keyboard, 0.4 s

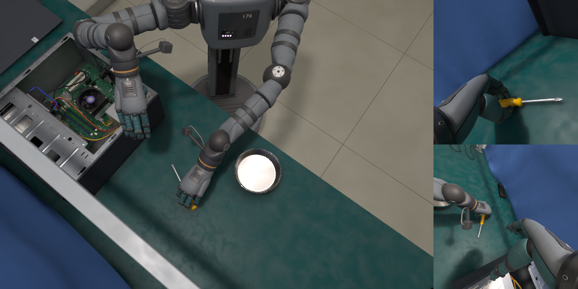R -178 796 385, 0 100 0, 13 0 -99, 96, tips 15 -12 123, 21 106 124, 4 106 125, -13 107 122, -28 104 102. L -70 1012 219, -14 97 -21, 56 25 79, 19, tips 15 -30 124, 21 -61 125, 4 -67 126, -13 -72 122, -28 -59 109. Camera 1034, 2 93 35, 100 -2 0

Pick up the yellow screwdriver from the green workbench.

L> d2 r16 w3 x7
